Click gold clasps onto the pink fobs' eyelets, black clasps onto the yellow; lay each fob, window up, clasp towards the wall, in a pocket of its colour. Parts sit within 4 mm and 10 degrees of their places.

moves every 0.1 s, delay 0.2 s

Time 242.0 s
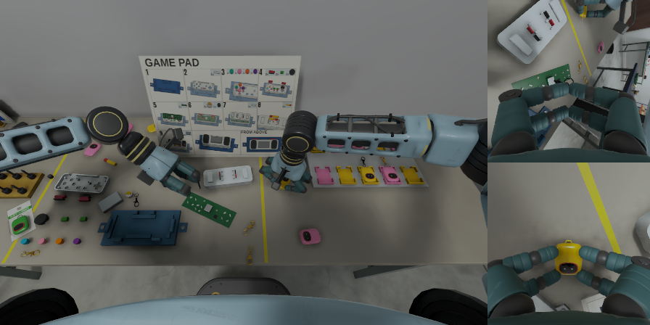C556 R529637322499600500414499551023t519481607i519520606m481518606r481481607e597560293 L472613305567570474556430456000t519506609i519493608m481494609r481506609e381555269 E500556

Ri500487492m500488492r500512492
Rt500508496i500486492m500487492r500513492
R501503499
R501501499t500509495i500485491m500486491r500514491
R501499499
R501493499t500510494i500484489m500485489r500515489
R501483499
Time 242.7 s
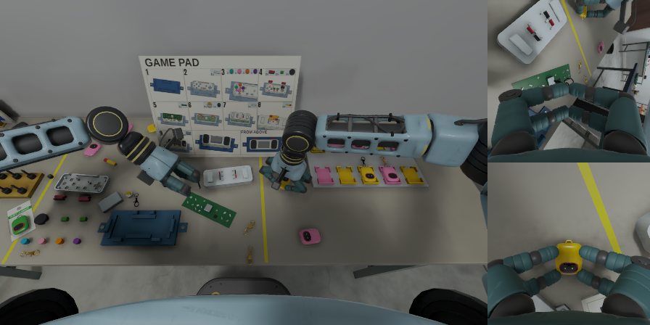C556 R529637322499600500414500551022t519481607i519520607m481518607r481482607e597560293 L472613305567570474556430456000t519506609i519493608m481494609r481506609e381555268 E500556

R500470498501500502500
R498457498502500504500
R494450497505499510500
R490448496508498517500
R487456495511497523500
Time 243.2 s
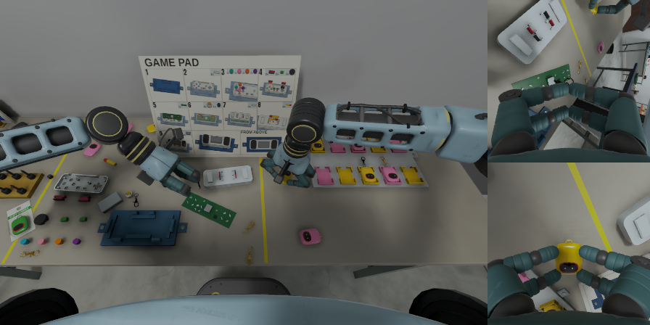C557 R528624322494600503414494550022t519481607i519520607m481518607r481482607e601556290 L472613304567570474556430456000t519506609i519493608m481494609r481506609e381555268 E500556

R484469495513496527500
R482482495515496530500e530506467 L502500499
R481493495516496531500 L504500499
R477497495516497529500 L512500498
R472500495514497525500 L526501496501500500500
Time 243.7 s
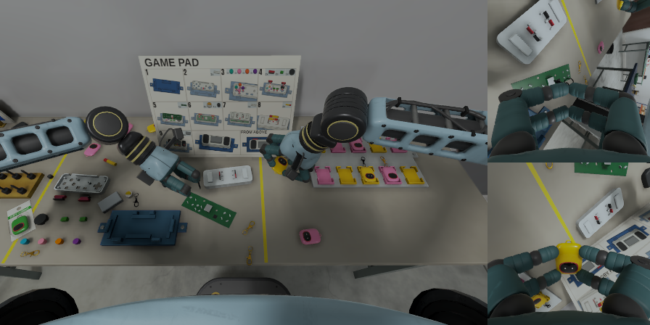C556 R521611321458588520422453541022t519481607i519520607m481518607r481482607e613556278 L473613304567570474556430456000t519506609i519493608m481494609r481506609e381555269 E500556

R466500497510498519500i500483488m500485489r500516489 L540502494501501499500
R463500499506499512500 L551502492502501499500
R466500500503499506500 L552501494502502499500e527501535
R473500500 L546500496
R483500499 L533499500
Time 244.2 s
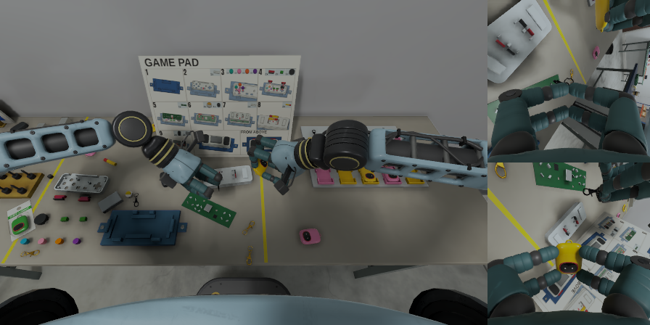C556 R508611320437572530435431531022t518481607i519520607m481518607r481482607e614561276 L487614303567570474555430454000t519506609i519493608m481494609r481506609e386557276 E500556

R491500498501500501500 L520498503
R496499498 L510498504
L504498503
hold
hold
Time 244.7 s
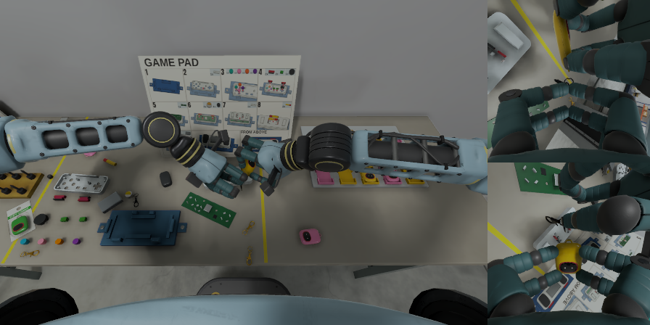C557 R502611320436571530436429530023t518481608i519520608m481517607r481483607e609563281 L498613304567570474555430453000t519506609i519493608m481494609r481506609e394557285 E500556

hold
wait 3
L499498500498502501500
L498497500496505502500
L497495502493508504500
Ri500483487r500513491 L497495503491510504500
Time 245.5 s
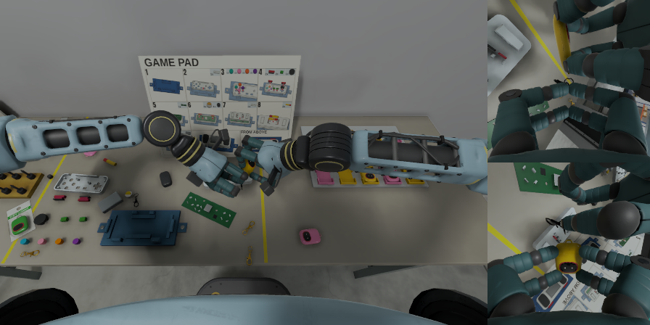C557 R502611320436571530436429530023t518481608i519520608m481517607r481483607e610563281 L498613304566570472554430453000t519506609i519493608m481494609r481506609e395557286 E500556

L499495505492509503500
L501497505
L502498505498502501500
L502499503
L501499502m500503498
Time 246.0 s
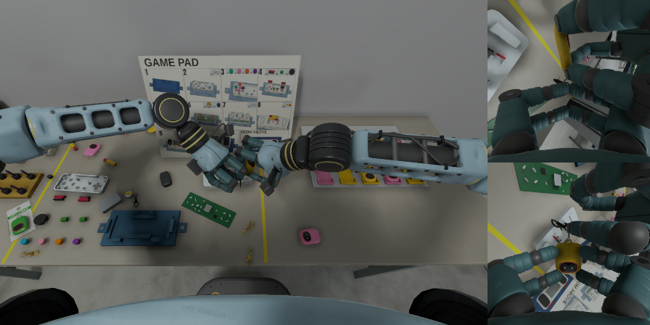C557 R502611320436571530436429530023t518481608i519520607m481517607r481483607e609563280 L497611305559569459552428455000t519506609i519493608m481494609r481506609e400557290 E500556

L501498501
hold
L501499501
hold
hold
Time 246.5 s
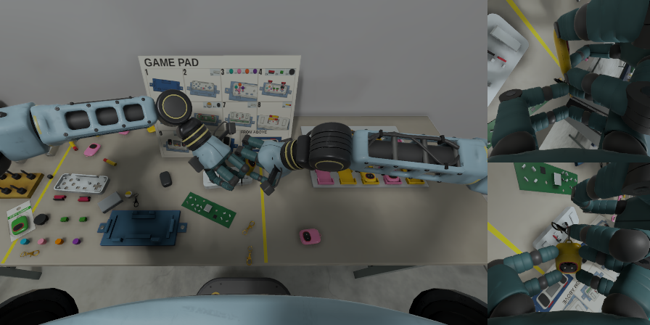C557 R502611321436571530436429530023t518481608i519520607m481517607r481483607e610563280 L498611306559569458553428455000t519507609i519493608m481494609r481506609e401557291 E500556

hold
hold
hold
hold
L500499499
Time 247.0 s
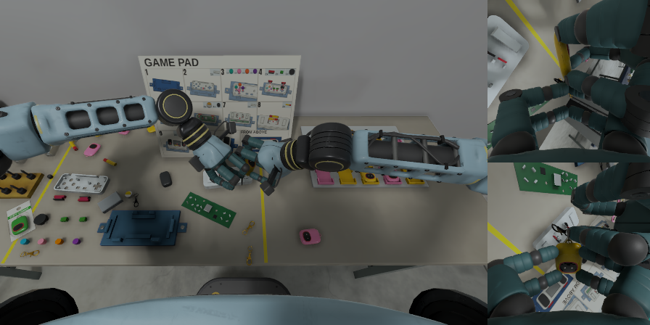C557 R502611321436571530436429530023t518481608i519520607m481517607r481483607e610563281 L498611306559569458553428455000t519507609i519493608m481494609r481506609e401557291 E500556

Ri500483486m500486490
L499499498
R500500499
L499500498t500501499i500500499m500500499r500501499
L499500498t500506500i500494500m500494500r500506500
Lt500509500i500491500m500490500r500510500
Lt500508501i500491501
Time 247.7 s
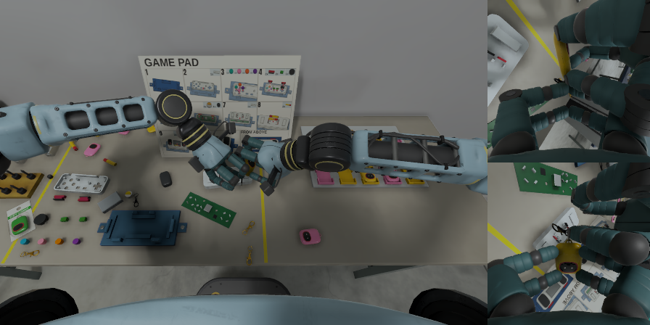C557 R502611320436571530436429530023t518481608i519520607m481517607r481483607e610563281 L498611306559569458553428455000t519508608i519492608m481492609r481508609e401557291 E500556

hold
hold
Lt500501500
hold
L499499496
R501500500 L497499493
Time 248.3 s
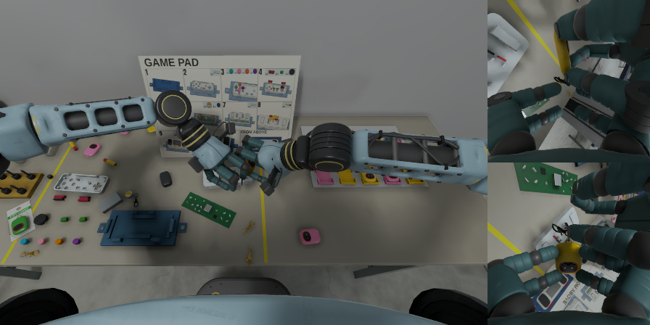C557 R502611320436571530436429530023t518481608i519520607m481517607r481483607e610563281 L497611306559569458553428455017t519516609i519484609m481484609r481516609e400557290 E500556

R503500503 L494499489
R506499506 L491499487
R515499505 L482500489500501500500
R526499504498502500500 L472500494501502500500t500506500i500494500m500494500r500506500
R540500502492507500500t500510494i500483485 L460500502507507499500t500511503i500489503m500489503r500511503e478494480
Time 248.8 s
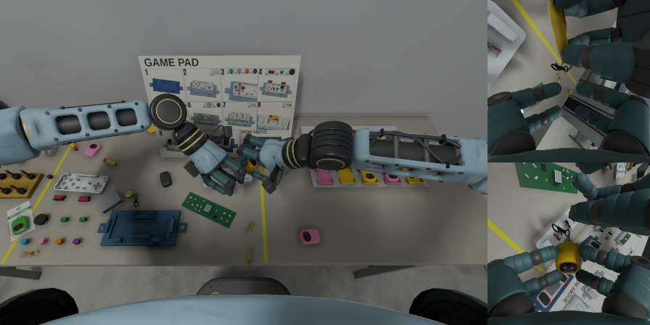C557 R503611322436571530436429530023t518481608i519520607m481517607r481483607e610563280 L495611303559569459553428455017t519516609i519483609m481484609r481516609e398557289 E500556

R552499502485514501500e524485468 L450499510514514497500t500510502i500490502
R562499503477524501500 L440499519523525495500r500507502
R569498505470533500500 L434498527531533494500
R572499506466540500500 L430499531534540494500
R574499506465544499500 L428499533535543494500
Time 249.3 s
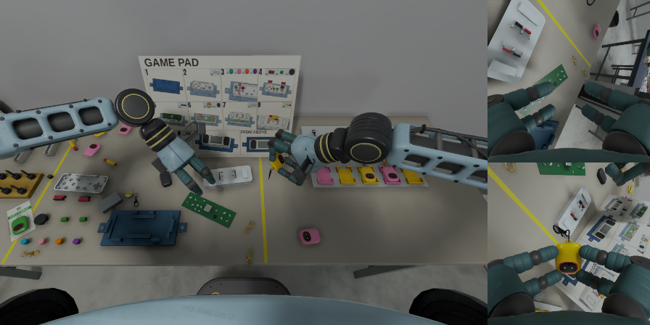C557 R524611324441576528445437554023t518481608i519520607m481517607r481483607e619558269 L476611306555574461539437433038t519527611i519473611m481474611r481526611e389555280 E500556

R575499506466546498500 L428499533534546496500
R576499506467547498500 L427499534533547497500
R576499506470549497500 L427499534531549498500
R576498506472550495500 L427499534529550500500e496493495
R576499506474551494500 L428499534527551501500
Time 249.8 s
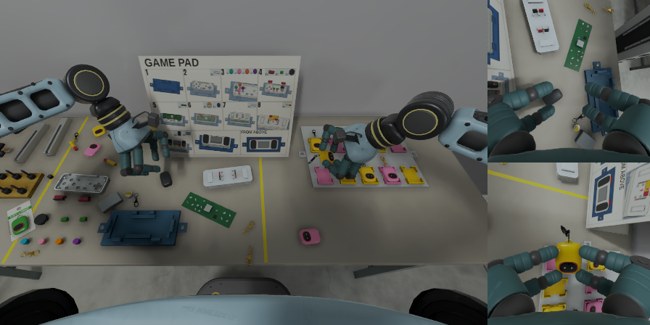C556 R556611327458588520497476597023t518481608i519520607m481517607r481483607e625554256 L445611321540587472480479404038t519527611i519473611m481473612r481527611e383554272 E500556

R576499506476552493500 L428498534525552503500
R576499506478553492500 L428498533523553504500
R576499506480554490500 L427500533522553506500
R576499506483554489500e499497507 L427504533520554507500
R575499507486554488500e499497510 L428510533518554509500
